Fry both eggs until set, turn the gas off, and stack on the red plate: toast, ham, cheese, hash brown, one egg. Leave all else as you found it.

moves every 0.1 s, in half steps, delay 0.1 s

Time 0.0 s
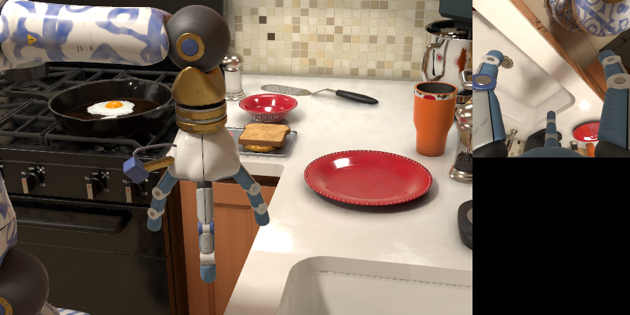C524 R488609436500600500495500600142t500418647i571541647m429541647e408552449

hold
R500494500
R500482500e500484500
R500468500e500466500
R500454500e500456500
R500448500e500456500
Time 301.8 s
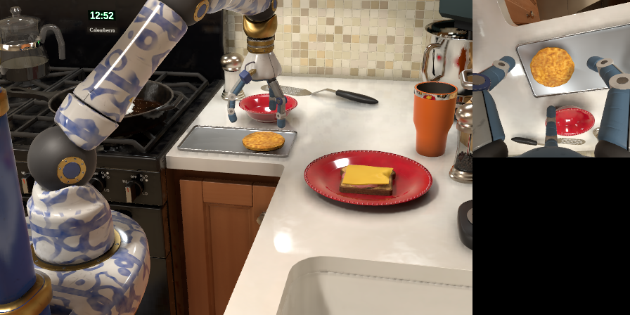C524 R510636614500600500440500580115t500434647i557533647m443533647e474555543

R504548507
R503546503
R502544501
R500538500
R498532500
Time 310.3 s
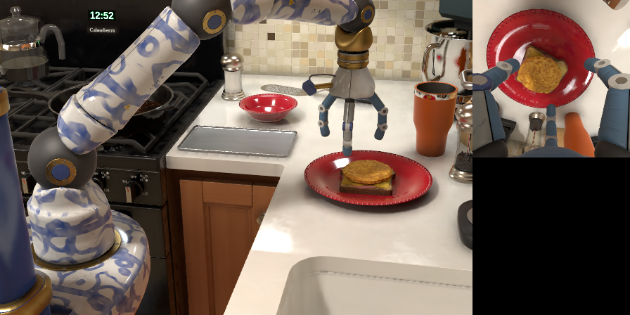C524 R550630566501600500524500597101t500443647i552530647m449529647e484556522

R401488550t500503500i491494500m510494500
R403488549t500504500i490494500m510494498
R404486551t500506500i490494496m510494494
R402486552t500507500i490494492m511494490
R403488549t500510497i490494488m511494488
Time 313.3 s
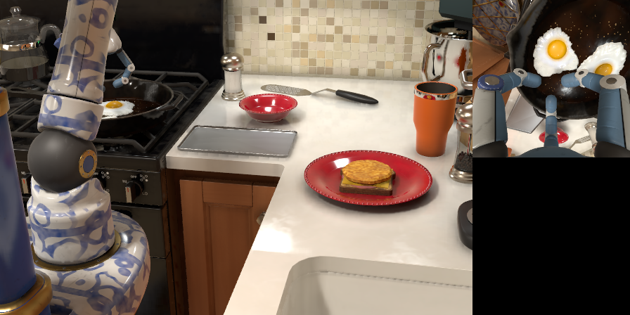C524 R419623630500600500524500597033t500475632i521512633m479512632e439543553

R506518500
R511540501
R515560502500498500500
R517568502
R517566502500498500500
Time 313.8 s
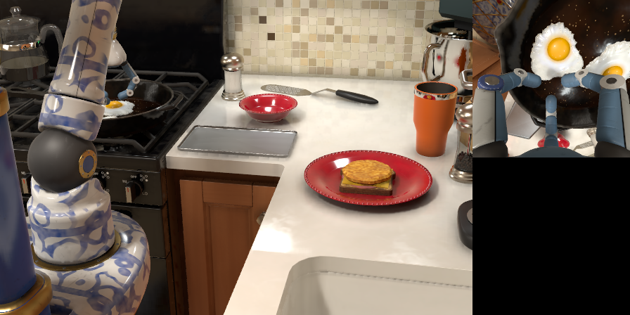C524 R421632630500600500523500597033t500475632i521512633m479512632e440544554

R515558500
R508544500
R502532500
R500526500
R502524500e508510508
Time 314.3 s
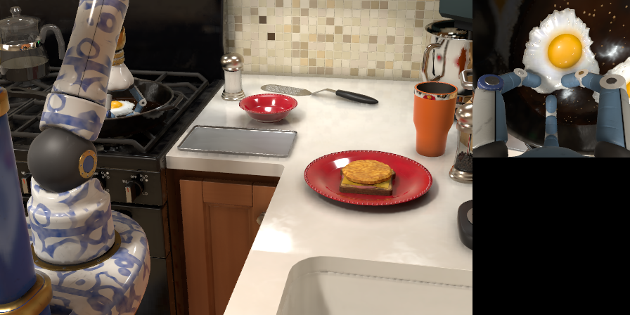C524 R423645631500600500523500597033t500475632i521512633m479512632e442548559

R502516500e508506506
Re503502503
hold
Rt500499502
Ri502501502m499500501
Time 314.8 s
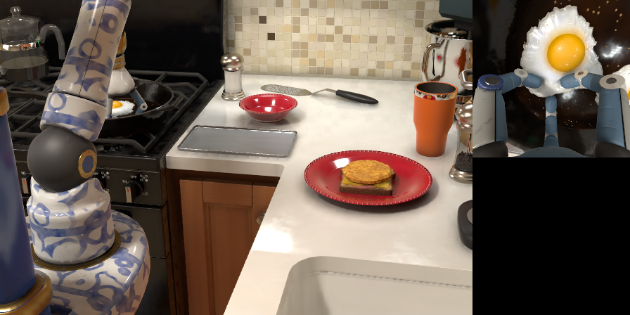C524 R424647631500600500523500597031t500476631i520512631m479512632e443549560

hold
R500506500m499501501
R500504500t500501502i499500502m502499501
Rt500504501i497498501m504498500
Rm504498500
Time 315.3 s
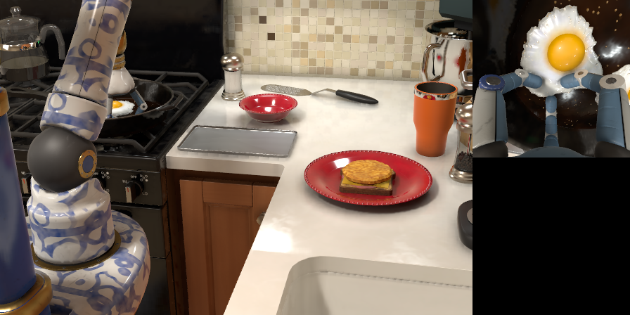C524 R424647631500600500523500597030t500478632i520511632m480512632e443549560

Rt500503501i496498501m504498500
Rt500502501i497498501m504498501
Rt500502501i497498501m504498501
Rt500502501i497498501m504498500
Rt500503501i497498501m504498500
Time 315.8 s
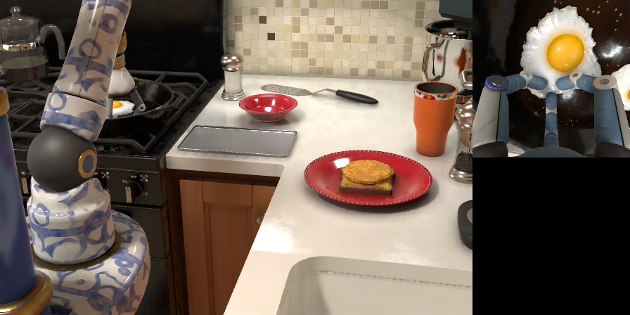C524 R424647631500600500523500597017t500483632i514508632m486508632e443549560

Rt500503501i497498501m504498500
Rt500503501i497498501m504498501
Rt500503501i496498501m504497501
Rt500503501m504497500
Rt500504501i496498501m504497500
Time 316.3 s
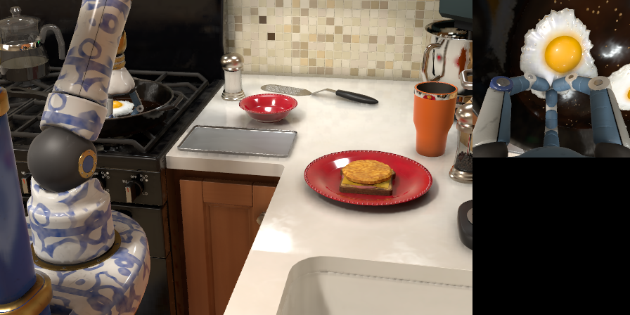C524 R424647631500600500523500597006t500488632i509505632m491505633e443549560

Rt500504501i496498501m504497500
Rt500499500i496498500m505497500
Rt500501500i499499500m502499499
Rt500503498i497498497m504498497
Rm503498497
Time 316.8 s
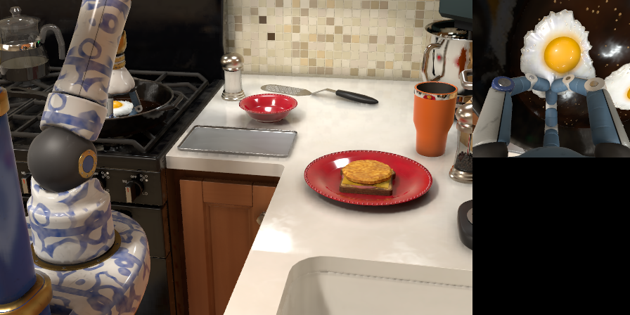C524 R424647631500600500523500597001t500489633i506504633m494504633e443549560

hold
hold
hold
hold
hold
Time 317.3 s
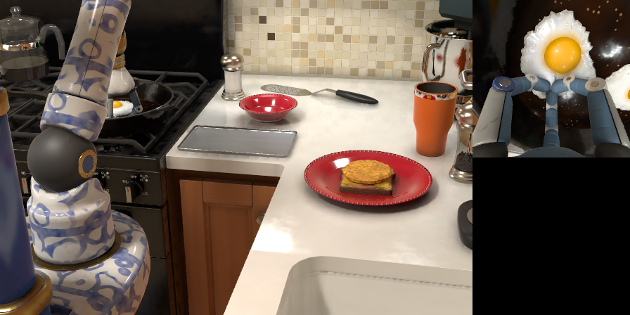C524 R424647631500600500523500597001t500490632i506505632m494504633e443549560

hold
hold
R498498500
R498490500
R500484500
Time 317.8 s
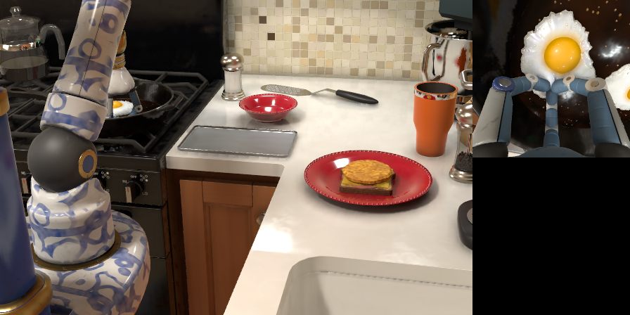C524 R424646631500600500523500597001t500490632i506505632m494504633e443549560

R500482498
R496476499
R494466501
R492458500
R492456500
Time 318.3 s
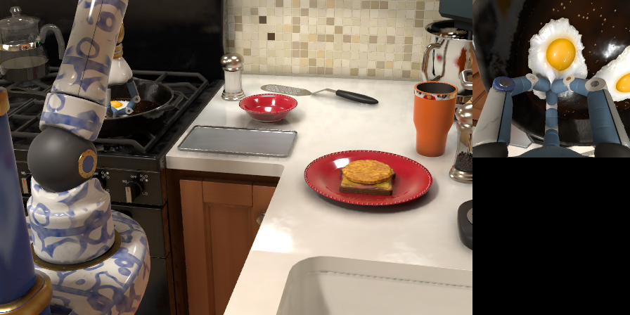C524 R422638631500600500523500597001t500490633i506505632m494504633e442546557

R492456500
R494452500
R498448499
R502440500
R508434500
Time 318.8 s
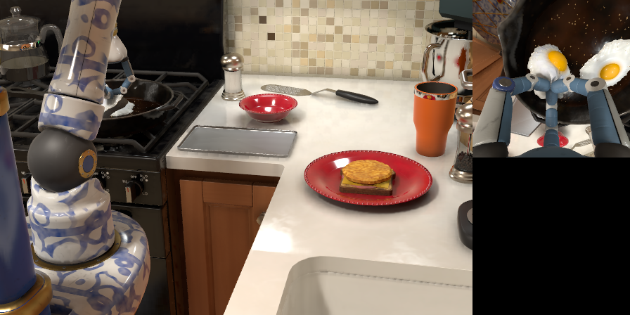C524 R421626631500600500523500597001t500490633i506505632m494504633e440544554

R511430501i498497499
R508438500
R506454499
R506474500
hold
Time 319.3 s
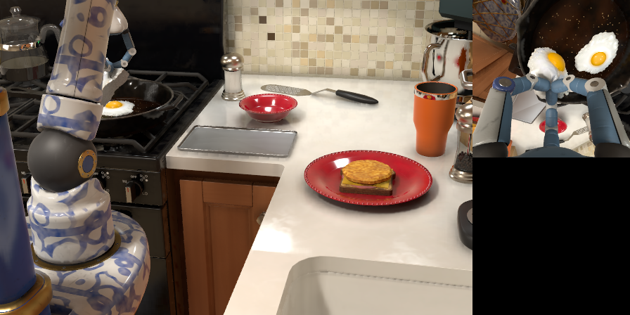C524 R423611631500600500523500597001t500490633i506505632m494504633e439542551

R500500500
hold
hold
hold
hold
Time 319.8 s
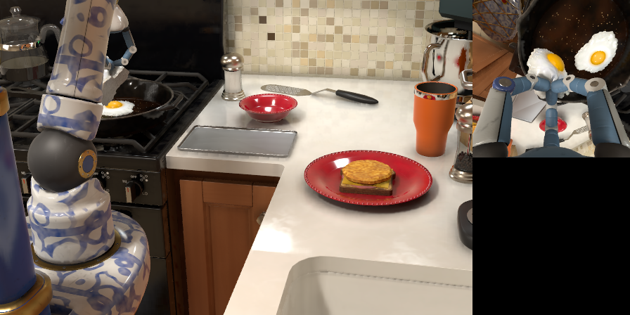C524 R424611631500600500523500597001t500490633i506505632m494504633e439542551

hold
hold
hold
hold
hold
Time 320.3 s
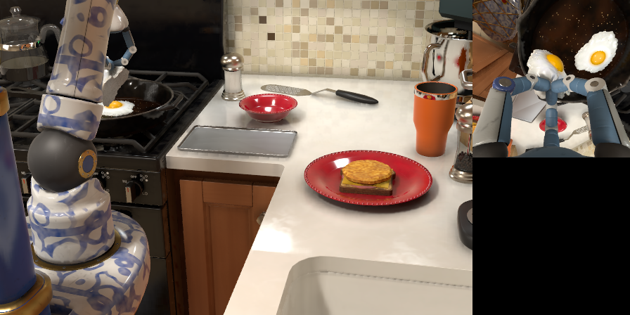C524 R424611631500600500523500597001t500490633i506505632m494504633e439542551

hold
hold
hold
hold
hold
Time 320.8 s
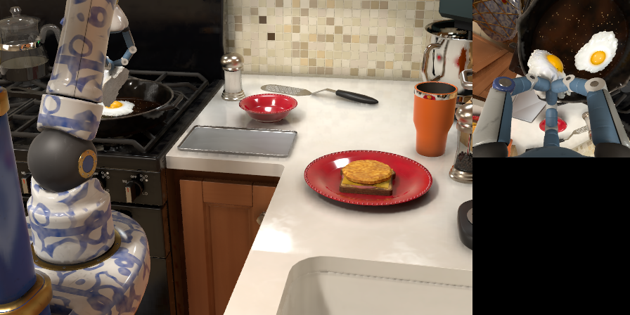C524 R424611631500600500523500597001t500490633i506505632m494504633e439542551

hold
hold
hold
hold
hold
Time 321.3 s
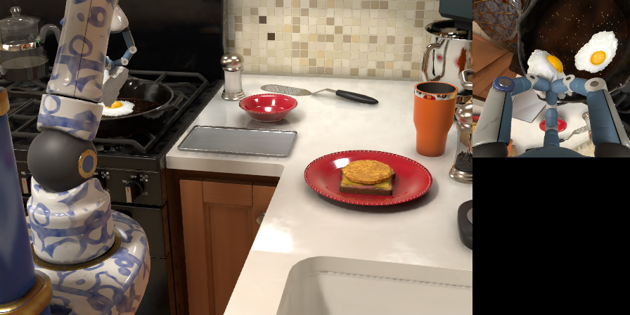C524 R424611631500600500523500597001t500490633i506505632m494504633e439542551

hold
hold
hold
hold
hold
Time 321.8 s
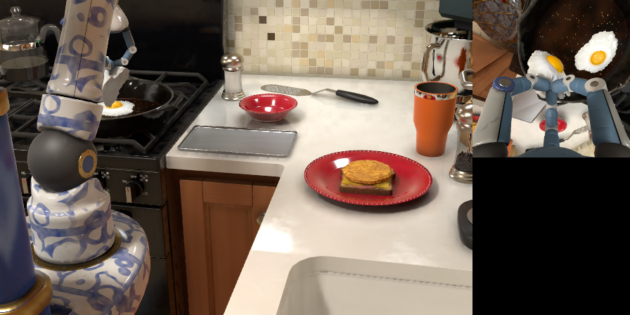C524 R424611631500600500523500597001t500490633i506505632m494504633e439542551

hold
hold
hold
hold
hold
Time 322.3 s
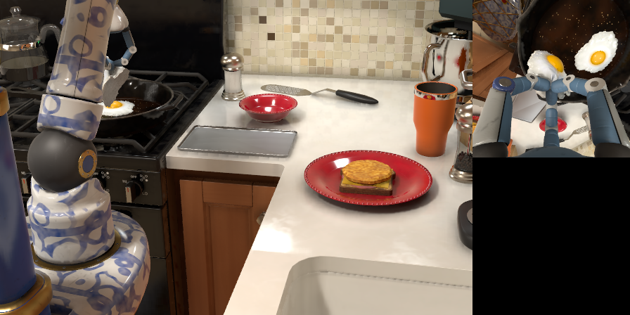C524 R424611631500600500523500597001t500490633i506505632m494504633e439542551

hold
hold
hold
hold
hold
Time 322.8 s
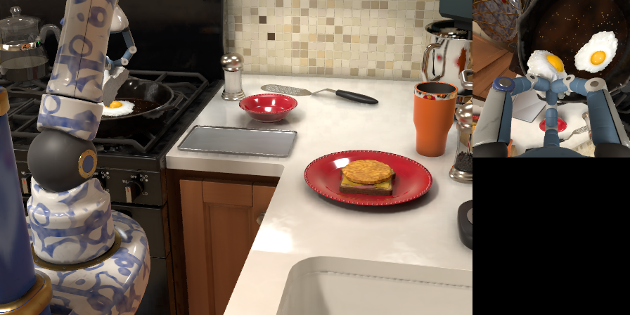C524 R424611631500600500523500597001t500490633i506505632m494504633e439542551

hold
hold
hold
hold
hold
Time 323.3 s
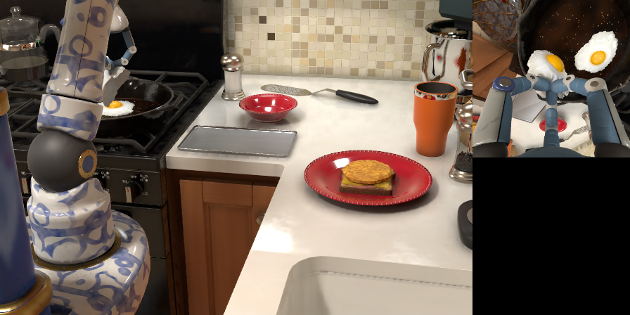C524 R424611631500600500523500597001t500490633i506505633m494504633e439542551

hold
hold
hold
hold
hold
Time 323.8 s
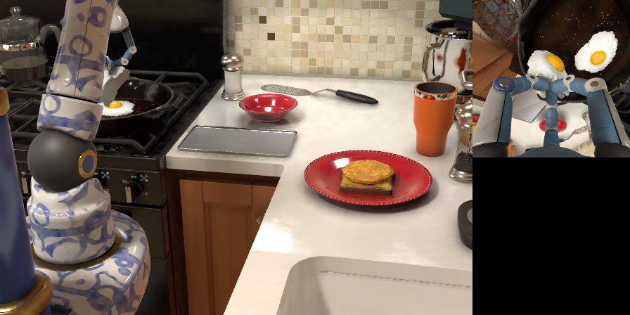C524 R424611631500600500523500597001t500490633i506505633m494504633e439542551

hold
hold
hold
hold
hold
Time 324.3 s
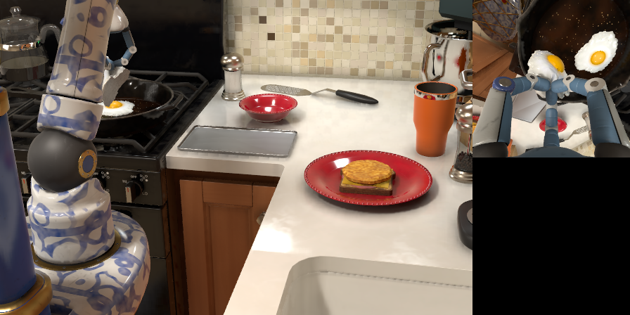C524 R424611631500600500523500597001t500490633i506505633m494504633e439542551

hold
hold
hold
hold
hold
